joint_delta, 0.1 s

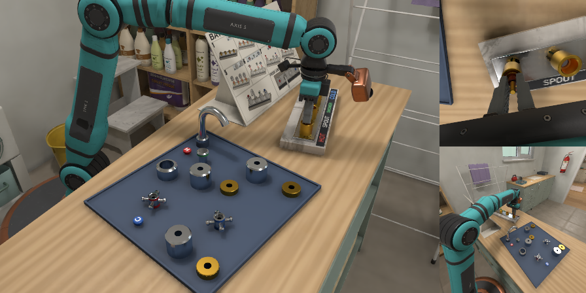R joints 11 14 85 0 81 8, 786 -136 88, 0 0 -100, 32 95 0, 13. Base. Camera 567 -1077 652, -2 82 -58, 100 2 -1

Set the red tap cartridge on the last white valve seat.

R500500501500499500515
